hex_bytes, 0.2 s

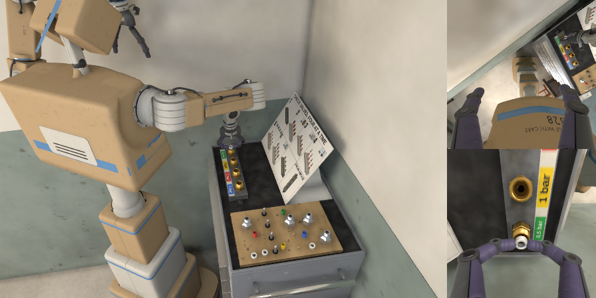R -18 884 1102, -2 98 17, -100 -1 -9, 15, tips 0 -17 130, 0 15 130. L -365 406 1099, 0 100 0, 91 0 -42, 126, tips 0 75 146, 0 -74 147. Base. Camera 941, -4 63 78, 100 6 0

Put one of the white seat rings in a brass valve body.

80C80583A800800800FFF800800800800800800800800800800800800000800800800800800800800800800
